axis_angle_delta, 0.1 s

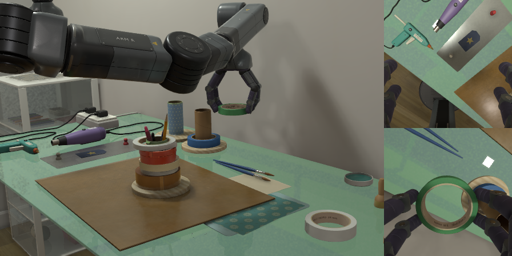R 686 -581 152, 0 0 -100, 17 98 0, 83, tips 22 -53 176, 22 50 176, -22 48 176, -22 -52 176. L 616 -32 297, 0 0 -100, 0 -100 0, 151, tips 22 88 176, 22 -88 176, -22 -88 176, -22 88 176. Camera -786 -732 457, 95 18 -24, 18 -98 -3

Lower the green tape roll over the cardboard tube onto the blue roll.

right position: 2.6 4.0 1.3; rotation: 0.76 -0.27 0.59 0.1; gripper: 6.8; thumb: 0.0 0.4 0.0; index: 0.0 -0.7 0.0; middle: 0.0 -0.6 0.0; ring: 0.0 0.7 -0.1
left position: 0.0 0.0 0.0
